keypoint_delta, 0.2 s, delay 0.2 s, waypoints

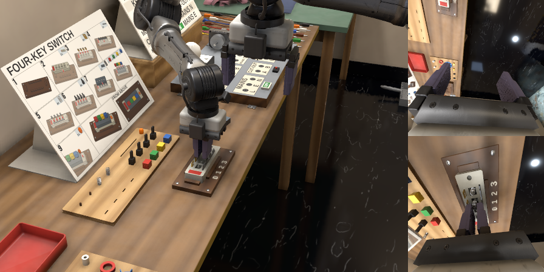R -1 669 1013, 0 100 0, 94 0 -34, 8. L 93 387 803, 0 100 0, 94 0 -34, 94. Base. Camera 1528, 0 53 85, 100 0 0

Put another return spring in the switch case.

R500504500491500503509500497 L500500500 B500500500
